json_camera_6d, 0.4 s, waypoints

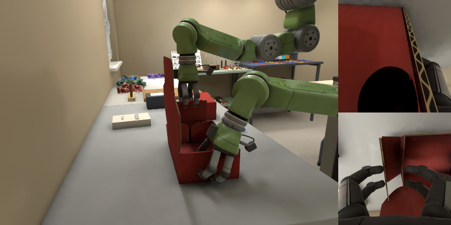R 68 -21 830, 4 96 27, 10 26 -96, 43, tips 19 -29 130, 18 30 131, -18 30 130, -18 -30 131. L 90 166 606, -44 88 18, 13 27 -96, 4, tips 19 13 131, 18 -7 130, -18 -8 130, -18 13 130. Base. Camera 346, -4 -96 -28
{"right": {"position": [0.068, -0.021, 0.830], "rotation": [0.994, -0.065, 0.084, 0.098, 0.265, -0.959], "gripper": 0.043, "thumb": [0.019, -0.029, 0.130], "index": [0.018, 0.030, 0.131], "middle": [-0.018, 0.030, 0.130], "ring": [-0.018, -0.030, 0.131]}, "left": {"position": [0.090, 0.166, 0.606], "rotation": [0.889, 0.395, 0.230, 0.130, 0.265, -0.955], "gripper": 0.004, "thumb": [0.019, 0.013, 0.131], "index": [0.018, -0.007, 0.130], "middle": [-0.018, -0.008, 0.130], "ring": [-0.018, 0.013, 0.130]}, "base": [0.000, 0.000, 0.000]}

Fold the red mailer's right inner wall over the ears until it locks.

{"right": {"position": [0.057, -0.050, 0.924], "rotation": [0.994, -0.068, 0.083, 0.097, 0.244, -0.965], "gripper": 0.038, "thumb": [0.019, -0.030, 0.130], "index": [0.018, 0.024, 0.131], "middle": [-0.018, 0.024, 0.130], "ring": [-0.018, -0.024, 0.131]}, "left": {"position": [0.092, 0.176, 0.609], "rotation": [0.881, 0.410, 0.238, 0.133, 0.268, -0.954], "gripper": 0.000, "thumb": [0.019, -0.001, 0.121], "index": [0.018, 0.011, 0.116], "middle": [-0.018, 0.011, 0.116], "ring": [-0.018, -0.007, 0.117]}, "base": [0.000, 0.000, 0.000]}
